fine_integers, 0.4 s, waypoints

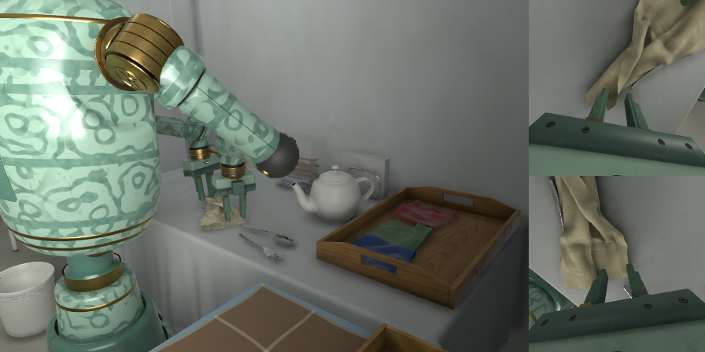R 394 -51 23, 0 4 -100, 91 -40 -1, 34. L 428 118 34, 1 -9 -100, -100 -4 0, 29. Base. Camera -332 -884 495, 68 66 -31, 69 -72 -5
39398,-5070,2252,-26046,-16950,-429,3359,42841,11755,3370,22217,-21341,1016,2943,0,0,0

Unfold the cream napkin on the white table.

39399,-5133,1393,-26037,-16974,-469,3359,42880,11648,2345,22218,-21356,1039,2643,0,3,0
